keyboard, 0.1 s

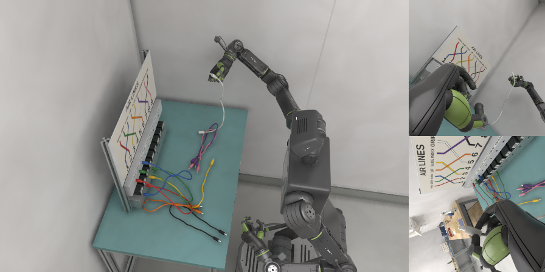R 32 1234 1383, -13 -19 -97, -64 76 -6, 2, tips 17 33 107, 19 56 108, 7 45 63, -10 43 55, -22 42 51. L 186 1496 791, 10 -9 99, 87 49 -5, 17, tips 17 -25 106, 17 -69 108, 6 -44 75, -10 -40 66, -21 -39 59. Base. Camera 1746, -1 77 64, 100 2 0

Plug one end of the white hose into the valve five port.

R> d3 r16 s7 k2 q2 j3 x2 thumb 1 2 -1 index 1 -2 -2
